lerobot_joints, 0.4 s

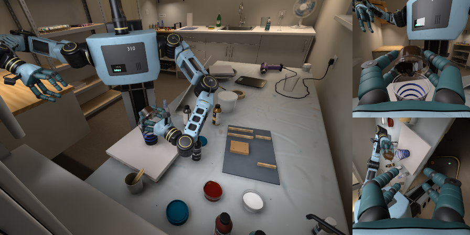R joints 64 120 -53 135 -31 70 -68, 297 -259 335, 12 69 -71, -12 -70 -70, 48, tips 18 -32 131, 19 32 131, -19 32 131, -19 -32 131. L joints 52 31 -74 66 159 -110 -14, 349 76 212, -77 -59 22, -61 79 0, 47, tips 19 32 131, 19 -32 131, -19 -32 130, -19 31 131. Torso joints 677. Base. Camera 961 136 602, -82 8 -57, 14 99 -6
{"right_j1.pos": 63.8, "right_j2.pos": 119.8, "right_j3.pos": -53.4, "right_j4.pos": 134.9, "right_j5.pos": -30.8, "right_j6.pos": 70.4, "right_j7.pos": -68.5, "right_grip.pos": 43, "right_thumb_x.pos": 18.5, "right_thumb_y.pos": -31.8, "right_thumb_z.pos": 131.3, "right_index_x.pos": 18.6, "right_index_y.pos": 32.2, "right_index_z.pos": 130.9, "right_middle_x.pos": -18.6, "right_middle_y.pos": 32.5, "right_middle_z.pos": 131.1, "right_ring_x.pos": -18.6, "right_ring_y.pos": -32.0, "right_ring_z.pos": 131.1, "left_j1.pos": 51.7, "left_j2.pos": 30.7, "left_j3.pos": -74.3, "left_j4.pos": 66.4, "left_j5.pos": 159.5, "left_j6.pos": -110.0, "left_j7.pos": -14.1, "left_grip.pos": 42, "left_thumb_x.pos": 19.1, "left_thumb_y.pos": 31.8, "left_thumb_z.pos": 130.7, "left_index_x.pos": 18.6, "left_index_y.pos": -31.7, "left_index_z.pos": 130.8, "left_middle_x.pos": -18.6, "left_middle_y.pos": -32.0, "left_middle_z.pos": 130.5, "left_ring_x.pos": -18.6, "left_ring_y.pos": 31.3, "left_ring_z.pos": 130.6, "t1.pos": 676.7, "forward.pos": 0.0, "left.pos": 0.0, "turn_left.pos": 0.0}

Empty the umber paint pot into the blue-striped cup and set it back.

{"right_j1.pos": 63.8, "right_j2.pos": 119.8, "right_j3.pos": -53.4, "right_j4.pos": 134.9, "right_j5.pos": -30.8, "right_j6.pos": 70.4, "right_j7.pos": -68.5, "right_grip.pos": 43, "right_thumb_x.pos": 18.5, "right_thumb_y.pos": -31.7, "right_thumb_z.pos": 131.3, "right_index_x.pos": 18.6, "right_index_y.pos": 32.3, "right_index_z.pos": 130.8, "right_middle_x.pos": -18.6, "right_middle_y.pos": 32.5, "right_middle_z.pos": 131.1, "right_ring_x.pos": -18.6, "right_ring_y.pos": -32.6, "right_ring_z.pos": 130.9, "left_j1.pos": 51.7, "left_j2.pos": 30.7, "left_j3.pos": -74.2, "left_j4.pos": 66.4, "left_j5.pos": 159.5, "left_j6.pos": -110.0, "left_j7.pos": -14.1, "left_grip.pos": 29, "left_thumb_x.pos": 19.0, "left_thumb_y.pos": 25.1, "left_thumb_z.pos": 129.7, "left_index_x.pos": 18.6, "left_index_y.pos": -21.0, "left_index_z.pos": 128.9, "left_middle_x.pos": -18.6, "left_middle_y.pos": -21.4, "left_middle_z.pos": 128.6, "left_ring_x.pos": -18.6, "left_ring_y.pos": 21.3, "left_ring_z.pos": 128.9, "t1.pos": 676.7, "forward.pos": 0.0, "left.pos": 0.0, "turn_left.pos": 0.0}
